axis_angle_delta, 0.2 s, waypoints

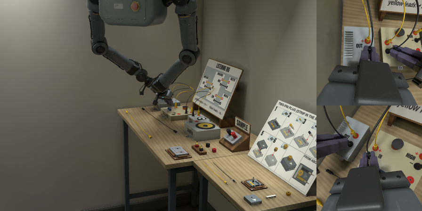R 436 1 893, 71 -5 -70, -8 -100 -1, 10. L 498 69 909, 41 -58 -70, -81 -58 1, 11. Base. Camera -1812 -1038 1580, 86 43 -27, 45 -89 0

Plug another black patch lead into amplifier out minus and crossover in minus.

right position: 0.0 0.0 -0.4; rotation: 0.40 -0.83 0.39 0.2; gripper: 0.1
left position: 0.0 0.0 -0.4; rotation: -0.81 0.55 0.21 0.2; gripper: 0.0
base: 0.0 0.0 0.0
